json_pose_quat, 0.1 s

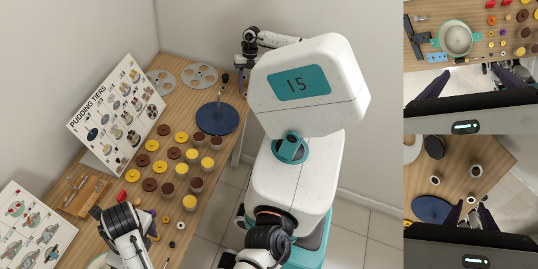R 313 -515 56, -13 31 -94, -91 -41 0, 47. L 346 380 262, 0 0 -100, 0 -100 0, 128. Base. Camera 110 541 1123, 22 -55 -80, -92 -38 1
{"right": {"position": [0.313, -0.515, 0.056], "rotation": [0.095, -0.827, 0.535, 0.143], "gripper": 0.047}, "left": {"position": [0.346, 0.380, 0.262], "rotation": [0.000, 1.000, 0.000, 0.000], "gripper": 0.128}, "base": [0.000, 0.000, 0.000]}

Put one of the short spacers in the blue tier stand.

{"right": {"position": [0.313, -0.515, 0.045], "rotation": [0.094, -0.827, 0.535, 0.144]}}
